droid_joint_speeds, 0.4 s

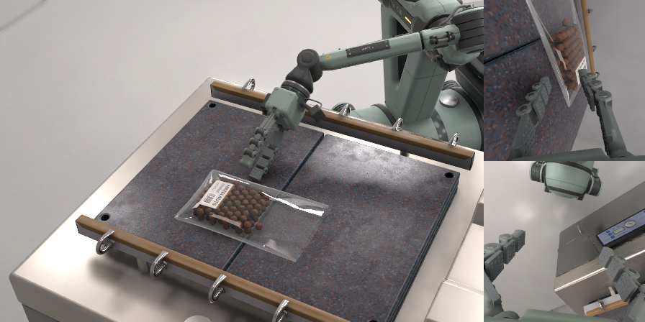R joints 152 18 -99 93 -30 99 -105, 333 14 176, 0 0 -100, 0 100 0, 116. L joints -25 133 19 92 65 -54 -6, 693 529 99, 69 56 -46, 36 29 89, 50. Torso joints 194. Camera 955 1591 1049, -17 -74 -65, -96 27 -6

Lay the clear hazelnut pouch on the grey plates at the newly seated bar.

[0.00, 0.00, 0.00, 0.00, 0.00, 0.00, 0.00, 0.00, -0.22, 0.05, 0.05, -0.34, 0.09, 0.17, -0.15, 0.57, 0.000]
